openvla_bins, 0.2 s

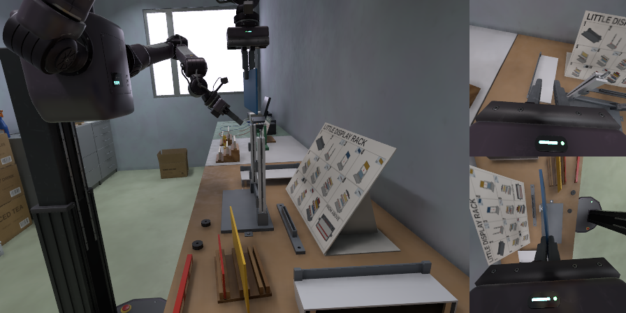R 40 -229 729, 6 98 18, -99 7 -8, 3. L 18 -143 1050, 77 58 28, 15 26 -95, 24. Base. Camera 416, -5 -96 -26

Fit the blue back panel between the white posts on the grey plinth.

137 122 158 127 136 131 0 128 128 129 128 128 128 55 128 128 128
